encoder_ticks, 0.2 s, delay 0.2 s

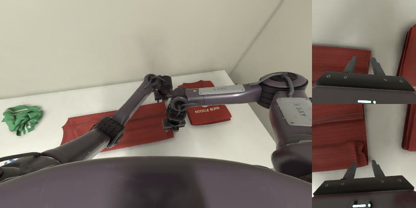R joints 76 29 -109 108 -68 -20 -23, 358 -91 868, 0 0 -100, 16 -99 0, 47. L joints 37 -8 -33 57 -53 -81 -83, 555 -42 873, 18 3 -98, 21 -98 1, 46. Torso joints 825. Base. Head 0 58. Camera 126 -1 1522, 53 0 -85, 0 -100 0
2914,2383,804,3274,1269,1823,1789,47,2468,1961,1668,2701,1449,1123,1109,46,825,0,0,2048,2048,2708

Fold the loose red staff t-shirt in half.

2890,2369,791,3240,1296,1811,1762,47,2514,1953,1601,2600,1511,1208,1069,46,826,0,0,2048,2047,2708
